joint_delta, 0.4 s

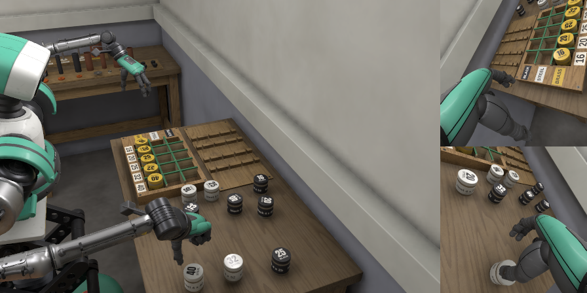R joints 64 104 -56 114 121 -56 -42, 417 -386 953, 0 1 -100, 70 71 0, 57, tips 15 11 125, 24 82 126, 6 82 126, -10 40 66, -22 39 59. L joints 51 103 -30 108 124 -68 -36, 426 392 1041, -1 0 -100, -71 70 1, 93, tips 15 7 124, 24 -101 126, 7 -101 125, -10 -40 66, -21 -39 60. Torso joints 211. Base. Camera 280 -1004 1642, 29 80 -54, 94 -34 -1

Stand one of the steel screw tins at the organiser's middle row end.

R499504479439531486421499t500500500i500500500m500500500r500500499l500500500 L500500500500500500500500t500500500i500500500m500499499r500500500l500500500 B500500500
